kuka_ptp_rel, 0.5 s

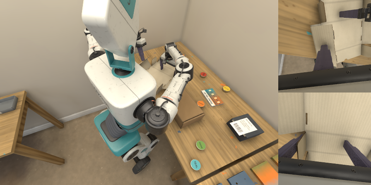R joints 90 -17 -105 44 94 -75 52, 542 119 16, 14 2 -99, -16 99 0, 128. L joints 94 76 -89 112 -74 82 44, 410 299 116, 5 -30 -95, 15 -94 31, 0. Torso joints 285. Base. Camera -114 -381 794, 34 50 -80, 79 -62 -6

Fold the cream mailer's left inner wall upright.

R: PTP_REL {A1 -0.03, A2 0.09, A3 -0.05, A4 0.20, A5 -0.05, A6 0.11, A7 0.12}
R: GRIP(127.8)
L: PTP_REL {A1 -0.74, A2 -8.72, A3 -1.06, A4 1.94, A5 -0.47, A6 -7.02, A7 9.68}
SET_torso({t1 0.9})
